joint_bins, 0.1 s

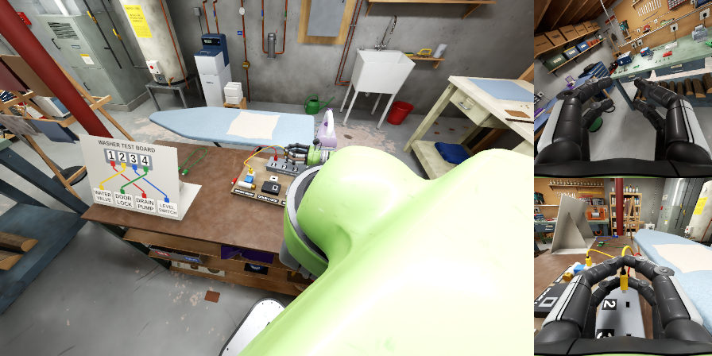R joints 78 21 54 3 127 -125 29, 420 -611 129, 92 40 -7, 40 -92 3, 0, tips 17 -4 147, 18 6 146, -18 12 145, -18 -10 145. L joints 40 6 77 69 138 82 -134, 496 640 485, 54 83 -10, 71 -52 -48, 29, tips 18 23 147, 18 -23 146, -18 -23 146, -18 23 146. Torso joints 664. Base. Head -50 48. Camera 82 -61 669, 43 -51 -75, -77 -64 0

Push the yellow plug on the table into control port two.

129 131 121 128 128 130 124 0 128 128 128 128 128 128 128 128 128 128 128 128 128 128 128 128 128 128 128 59 128 128 128 128 128 128 128 128 128 128 128 128 128 128 128 128 128 128
